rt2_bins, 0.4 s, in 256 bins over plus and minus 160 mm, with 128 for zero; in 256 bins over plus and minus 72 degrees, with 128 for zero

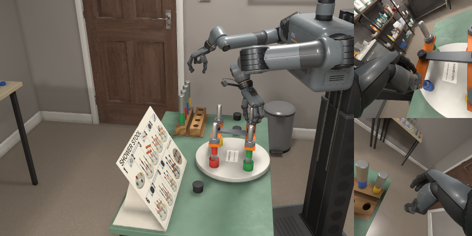R 429 -521 234, 0 -1 -100, 86 -51 0, 49, tips 17 14 124, 26 79 124, 6 80 125, -13 41 67. L 294 -37 170, 0 0 -100, 43 -90 0, 28, tips 19 -26 123, 26 -70 125, 6 -71 125, -13 -41 64. Base. Camera 801 1314 916, -12 -88 -46, -99 15 -3

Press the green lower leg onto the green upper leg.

0 128 128 128 128 128 128 125 128 128 128 128 128 128 128 128 128 128 128 128 128 128 129 128 128 103 227 127 128 128 128 128 128 128 128 128 128 128 128 128 128 128
